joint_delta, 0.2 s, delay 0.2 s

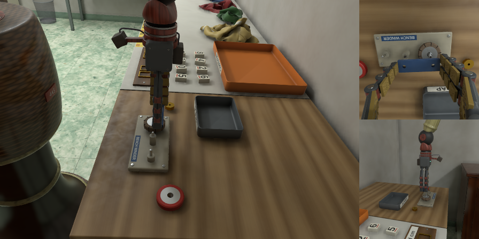R joints 10 17 41 98 0 24 -14, 506 -87 852, -1 0 -100, -7 100 0, 83. Torso joints 263. Camera 561 -575 1204, 0 79 -61, 100 5 6

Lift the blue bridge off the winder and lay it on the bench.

R486580479414500527514494
